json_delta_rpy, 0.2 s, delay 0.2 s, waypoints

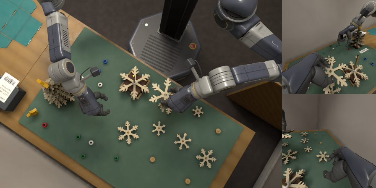R 572 -62 180, -22 36 -91, 79 61 4, 20, tips 15 22 125, 15 71 126, 7 44 74, -10 40 66, -21 39 60. L 442 131 230, -7 -42 -91, -97 25 -4, 15, tips 15 -25 124, 15 -67 125, 7 -44 68, -10 -41 61, -22 -40 55. Base. Camera 582 96 1173, -11 -5 -99, -44 90 0

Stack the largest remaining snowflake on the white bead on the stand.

{"right": {"position": {"x": 57.8, "y": -27.6, "z": -40.0}, "rotation": {"roll": 0.1, "pitch": 0.1, "yaw": -25.2}, "thumb": {"thumb_x": -0.1, "thumb_y": 0.1, "thumb_z": 0.0}, "index": {"index_x": 0.0, "index_y": -0.1, "index_z": 0.0}, "middle": {"middle_x": 0.0, "middle_y": 0.1, "middle_z": -0.5}, "ring": {"ring_x": 0.0, "ring_y": 0.0, "ring_z": -0.2}, "little": {"little_x": 0.3, "little_y": 0.2, "little_z": -0.6}}, "left": {"position": {"x": -3.7, "y": -107.3, "z": 20.0}, "rotation": {"roll": -0.5, "pitch": 0.0, "yaw": 6.8}, "grip": 0.00, "thumb": {"thumb_x": 0.5, "thumb_y": -4.6, "thumb_z": -0.8}, "index": {"index_x": 1.4, "index_y": 5.3, "index_z": -1.6}, "middle": {"middle_x": -0.1, "middle_y": 0.0, "middle_z": 0.6}, "ring": {"ring_x": -0.2, "ring_y": -0.2, "ring_z": -0.3}, "little": {"little_x": 0.0, "little_y": 0.8, "little_z": 0.4}}, "base": {"forward": -0.6, "left": 0.2, "turn_left": 0.0}}
